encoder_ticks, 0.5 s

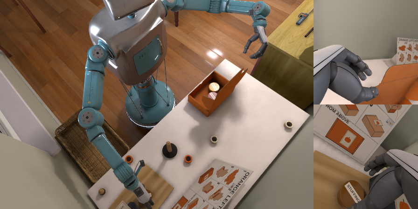R joints 76 54 -73 49 74 -45 11, 632 -537 884, 0 0 -100, 97 -24 0, 84, tips 15 -3 124, 21 96 126, 4 96 125. L joints 56 53 -22 79 105 -70 20, 574 301 1092, -9 -82 -56, -99 11 0, 26, tips 15 -26 124, 21 -67 126, 4 -68 125. Torso joints 294. Base. Camera 796 -459 2021, -37 24 -90, 72 69 -11
2916,2664,1213,2606,2895,1541,2176,84,15,-3,124,21,96,126,4,96,125,2689,2655,1799,2945,3243,1249,2271,26,15,-26,124,21,-67,126,4,-68,125,294,0,0,2048

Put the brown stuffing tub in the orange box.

2894,2651,1221,2571,2910,1566,2145,84,15,-3,124,21,96,126,4,96,125,2690,2654,1799,2945,3243,1248,2272,27,15,-26,124,21,-67,126,4,-67,125,294,0,0,2048
